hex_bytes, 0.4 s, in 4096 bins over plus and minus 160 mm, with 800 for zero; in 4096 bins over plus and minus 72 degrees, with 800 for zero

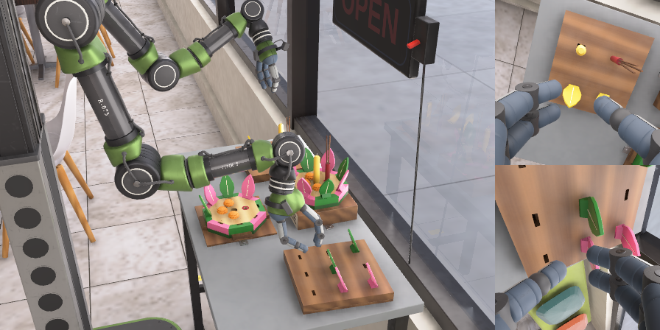R 117 859 1110, 49 84 -24, 87 -45 19, 18, tips 0 -18 145, 12 16 147, -12 17 147. L 47 722 1760, 9 99 7, 44 2 -90, 28, tips 0 23 146, 12 -22 147, -12 -22 147. Base. Camera 986, -2 50 87, 100 4 0

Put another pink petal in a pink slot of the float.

6EE8C19898057F37FADBE8008008008008008008008008007FE8087FD800800800C78800800800800800800800800800800800800
